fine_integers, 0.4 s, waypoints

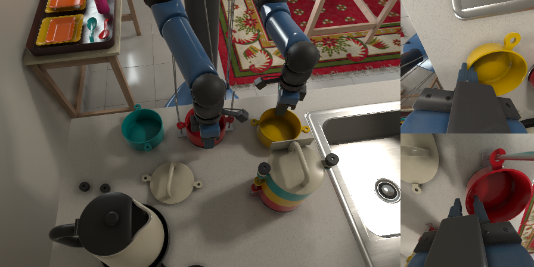R 636 10 51, 0 -1 -100, -99 -11 0, 30. L 532 242 45, 0 0 -100, 98 -19 0, 4. Base. Camera 1016 2 724, -51 -2 -86, 1 100 -3
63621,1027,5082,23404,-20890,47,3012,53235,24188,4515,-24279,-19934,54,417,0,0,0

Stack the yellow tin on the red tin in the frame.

64581,-1496,9482,21907,-22473,-7,3012,52086,23489,8447,-26176,-17543,-151,0,0,1,0
